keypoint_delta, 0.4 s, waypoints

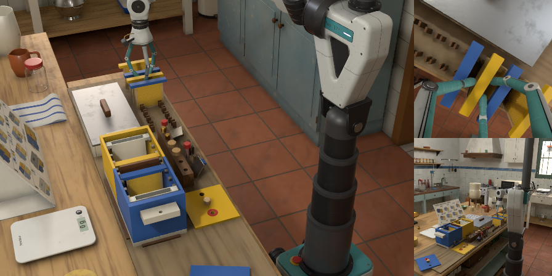R -253 1097 1970, -1 100 0, -36 -1 93, 31, tips 0 -22 200, 19 11 200, -18 11 200. Base. Camera 1212, -1 57 82, 100 2 0

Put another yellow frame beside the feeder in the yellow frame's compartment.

R500500500492500520508500480t500508499i491495498m508495499 B500500500
